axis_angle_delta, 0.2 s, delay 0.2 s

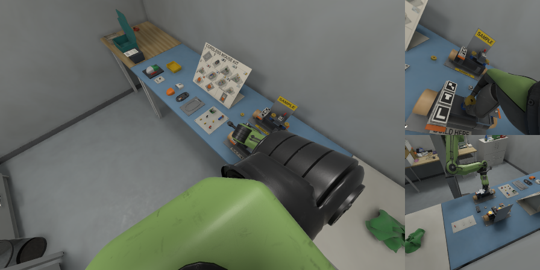R 249 -429 133, 0 -2 -100, -8 -100 2, 10, tips 14 30 124, 15 65 126, 7 45 70, -10 42 62. Base. Camera 104 -36 809, 40 -26 -88, -54 -84 0

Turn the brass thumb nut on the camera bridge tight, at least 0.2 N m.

position: 0.1 0.1 0.1; rotation: 0.90 -0.13 -0.41 0.1; gripper: 1.5; thumb: -0.6 -0.3 0.0; index: 0.5 0.5 0.0; middle: 0.0 0.0 -0.1; ring: 0.0 0.0 0.0
base: 0.0 0.0 0.0
